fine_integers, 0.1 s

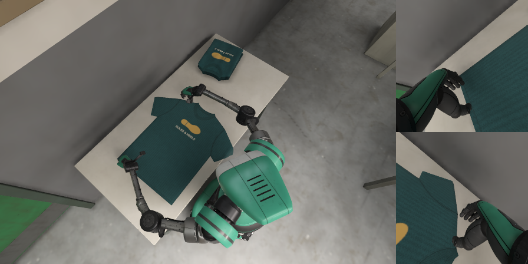R 676 -368 898, 0 1 -100, 100 0 0, 53, tips 15 13 124, 21 81 126, 4 81 125, -12 81 122, -28 83 109. L 676 229 870, 0 0 -100, -100 0 0, 50, tips 15 -15 124, 21 -80 125, 4 -81 125, -12 -81 122, -28 -83 109. Base. Camera 100 247 2248, 24 -31 -92, -79 -62 0
67629,-36776,89824,-22135,-22197,-24,5257,1524,1319,12433,2087,8069,12550,425,8084,12531,-1213,8115,12159,-2782,8329,10908,67607,22856,87036,-22175,22181,25,5034,1534,-1489,12404,2122,-7972,12547,385,-8073,12537,-1210,-8112,12154,-2752,-8310,10919,0,0,0

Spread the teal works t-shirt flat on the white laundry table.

68010,-36631,87280,-22206,-22234,-55,5252,1513,1302,12431,2090,8062,12559,424,8055,12530,-1220,8111,12156,-2785,8288,10905,68063,23132,85378,-22172,22176,8,5178,1483,-1299,12423,2175,-8053,12546,430,-8060,12538,-1217,-8169,12150,-2753,-8312,10917,-12,4,-1
